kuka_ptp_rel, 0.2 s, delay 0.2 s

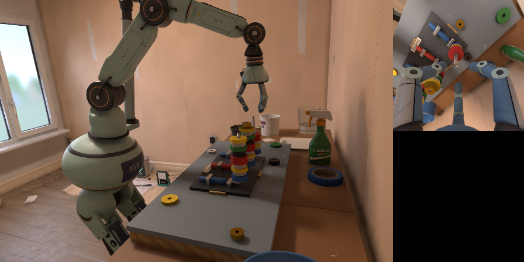R joints -12 28 78 -2 65 2, 541 118 1025, 0 0 -100, 98 19 0, 49, tips 0 -34 146, 27 16 146, -28 16 146. Torso joints 263. Base. Camera 713 -818 1196, -39 88 -25, 92 38 -8

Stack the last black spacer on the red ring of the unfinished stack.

PTP_REL {A1 0.43, A2 6.49, A3 -8.96, A4 0.19, A5 2.67, A6 6.90}
GRIP(53.9)
